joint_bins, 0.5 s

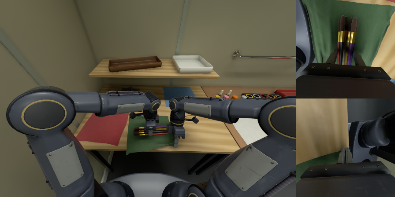R joints -8 19 11 114 -11 81 -60, 279 -144 20, -47 0 -88, -88 0 47, 2. L joints -32 29 12 102 -23 65 -31, 363 -11 30, 0 0 -100, 100 6 0, 50. Torso joints 309. Base. Head 0 42. Camera 56 -1 550, 74 0 -67, 0 -100 0

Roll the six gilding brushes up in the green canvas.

128 128 128 128 128 128 128 10 128 128 128 128 128 128 128 102 128 128 128 128 128 128
